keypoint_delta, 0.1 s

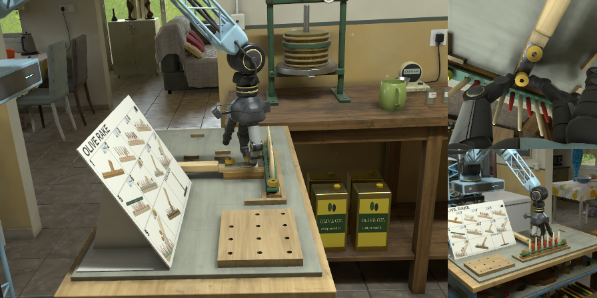R 49 487 1276, 0 100 0, -31 0 95, 23, tips 0 -25 175, 30 121 160, 0 21 178, -30 114 166. Base. Camera 565, -2 34 94, 100 5 0

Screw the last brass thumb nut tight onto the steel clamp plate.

R501499499483501491517500512t500496501i500504496m500506501r500507494 B500500500
